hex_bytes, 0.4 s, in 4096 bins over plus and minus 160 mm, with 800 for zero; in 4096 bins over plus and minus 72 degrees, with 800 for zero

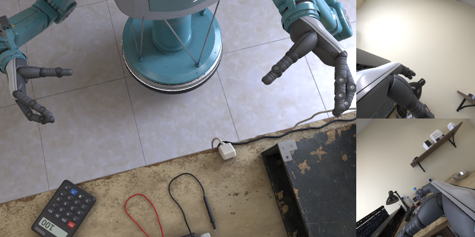R -266 721 251, 97 3 -22, -21 -23 -95, 96, tips 15 -12 123, 21 106 124, 4 106 125. L 200 526 186, -49 1 -87, -85 22 48, 96, tips 15 12 123, 21 -106 124, 4 -106 125. Camera 1668, 0 97 26, 100 0 0

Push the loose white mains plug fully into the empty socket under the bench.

7747EC807800800800000800800800800800800800800800765817818800800800000800800800800800800800800800
